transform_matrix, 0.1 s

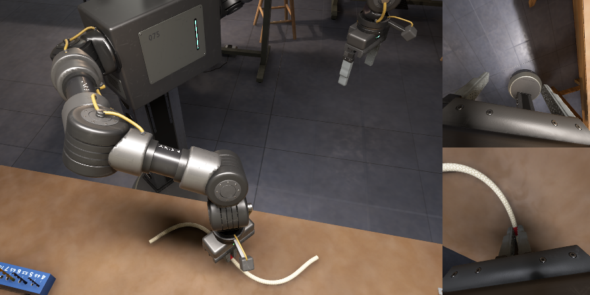R 614 -244 865, 0 1 -100, -8 -100 0, 8. L 551 275 1097, 0 0 -100, 0 -100 0, 110. Camera 871 -469 1652, -50 42 -76, 67 74 -3
right matrix: 0.997 -0.081 -0.004 0.614 -0.081 -0.997 0.005 -0.244 -0.005 -0.005 -1.000 0.865; gripper: 0.008
left matrix: 1.000 0.000 0.000 0.551 0.000 -1.000 0.000 0.275 0.000 0.000 -1.000 1.097; gripper: 0.110

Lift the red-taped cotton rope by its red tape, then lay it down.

right matrix: 0.997 -0.072 0.002 0.614 -0.072 -0.997 -0.005 -0.244 0.003 0.005 -1.000 0.892; gripper: 0.000
left matrix: 1.000 0.001 0.000 0.551 0.001 -1.000 0.000 0.275 0.000 0.000 -1.000 1.097
